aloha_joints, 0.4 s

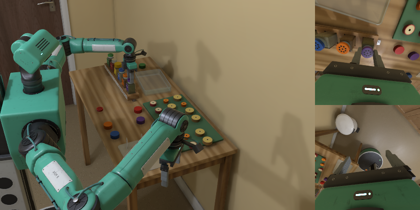R joints 115 69 -94 108 -75 105 -106, 503 -400 284, 0 0 -100, -56 -83 0, 110. L joints 71 82 -68 102 88 -93 30, 500 544 114, -1 0 -100, 18 -98 0, 35. Torso joints 563. Base. Camera 263 -1279 1154, 18 81 -55, 98 -21 1
[1.231, 1.434, -1.188, 1.774, 1.536, -1.628, 0.516, 0.32, 2.010, 1.208, -1.645, 1.881, -1.311, 1.840, -1.848, 1.00, 0.563, 0.000, 0.000, 0.000]

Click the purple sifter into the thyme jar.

[1.234, 1.435, -1.185, 1.775, 1.539, -1.635, 0.515, 0.21, 2.011, 1.209, -1.645, 1.884, -1.311, 1.840, -1.847, 1.00, 0.564, 0.000, 0.000, 0.000]
